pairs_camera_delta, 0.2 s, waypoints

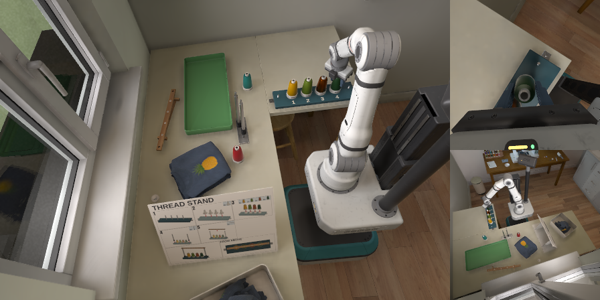R 519 -319 1330, 30 33 90, 65 62 -44, 43. Base. Camera 1907, -11 -51 -85

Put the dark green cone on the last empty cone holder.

position x=+0 y=+0 z=+0 rotation rx=-0.1 ry=-0.1 rz=+0.1 grip=-4 | base forward=+0 left=+0 turn_left=+0.0
